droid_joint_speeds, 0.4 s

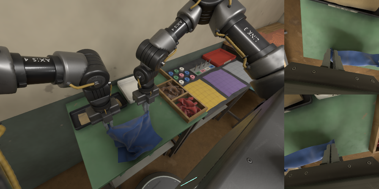R joints 116 6 -125 113 -50 18 17, 431 -80 112, -10 0 -100, -7 -100 1, 2. L joints 113 13 -117 113 -61 18 3, 445 109 126, -10 0 -100, -7 -100 1, 9. Torso joints 754. Base. Camera 161 175 615, 52 -43 -74, -60 -80 5

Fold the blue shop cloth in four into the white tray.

[-0.17, -0.05, -0.14, -0.40, 0.01, 0.08, -0.31, 0.97, -0.15, -0.10, -0.18, -0.44, 0.08, 0.05, -0.32, 0.96, -0.002, 0.000, 0.000, 0.000]
